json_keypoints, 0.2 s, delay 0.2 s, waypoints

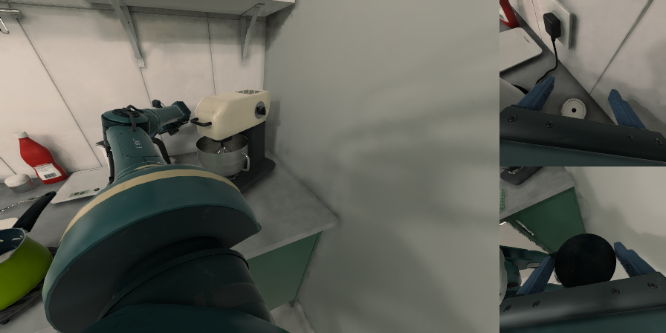R 319 -239 168, 29 73 -61, 93 -37 0, 100. L 47 930 164, -47 67 -58, 83 56 -2, 90. Base. Head 62 33. Camera 71 79 460, 39 74 -54, 88 -47 0
{"right": {"points": [284.4, -327.3, 242.0, 263.5, -217.1, 168.6, 374.7, -261.2, 168.2]}, "left": {"points": [103.0, 849.9, 234.3, 92.8, 960.9, 163.4, 1.6, 898.7, 165.1]}, "base": [0.0, 0.0, 0.000], "head": [1.083, 0.576]}

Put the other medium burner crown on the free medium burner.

{"right": {"points": [284.3, -327.1, 241.3, 267.9, -218.7, 167.9, 370.1, -259.2, 167.6]}, "left": {"points": [101.6, 849.0, 164.4, 93.3, 960.1, 93.5, 1.1, 899.4, 95.0]}, "head": [1.077, 0.576]}
